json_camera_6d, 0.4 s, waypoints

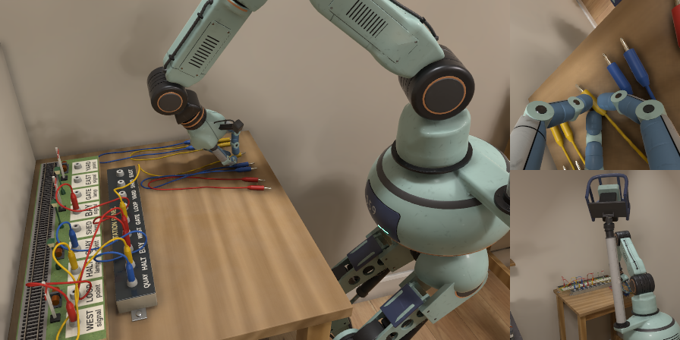R -57 -37 1137, 47 48 74, -65 76 -8, 9, tips 0 -12 146, 12 5 145, -12 5 144. Base. Camera 612, 0 -83 -55
{"arm": {"position": [-0.057, -0.037, 1.137], "rotation": [0.598, 0.441, -0.669, -0.648, 0.758, -0.080], "gripper": 0.009, "thumb": [0.000, -0.012, 0.146], "index": [0.012, 0.005, 0.145], "middle": [-0.012, 0.005, 0.144]}, "base": [0.000, 0.000, 0.000]}

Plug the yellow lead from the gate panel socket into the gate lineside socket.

{"arm": {"position": [-0.056, -0.038, 1.138], "rotation": [0.599, 0.445, -0.666, -0.688, 0.712, -0.143], "gripper": 0.000, "thumb": [0.000, -0.008, 0.145], "index": [0.006, 0.004, 0.143], "middle": [-0.008, 0.005, 0.144]}, "base": [0.000, 0.000, 0.000]}
